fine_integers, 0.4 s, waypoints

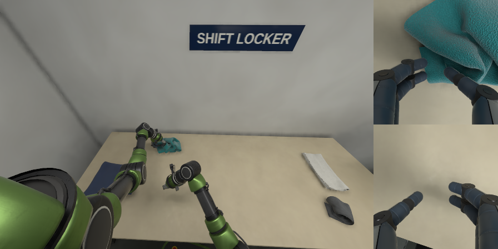R 386 172 932, 19 17 -97, 60 -80 -2, 40, tips 0 -29 146, 12 28 147, -12 28 147. L 677 407 854, 13 3 -99, 32 -95 1, 25, tips 0 21 145, 12 -21 146, -12 -20 146. Base. Head 15 42. Camera 115 24 1670, 72 19 -67, 26 -97 0
38550,17177,93201,-28620,-9560,-3593,3974,0,-2876,14565,1151,2807,14683,-1152,2810,14689,67736,40725,85391,-30845,-5029,-2149,2476,0,2118,14486,1152,-2104,14586,-1151,-2033,14578,0,0,0,2601,7327

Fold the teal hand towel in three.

38507,17166,93213,-28619,-9562,-3591,3976,0,-2856,14562,1152,2765,14677,-1151,2768,14683,67821,40689,82890,-30980,-4029,-1938,2619,0,2218,14586,1152,-2104,14686,-1151,-2133,14678,1,-6,0,2619,7331
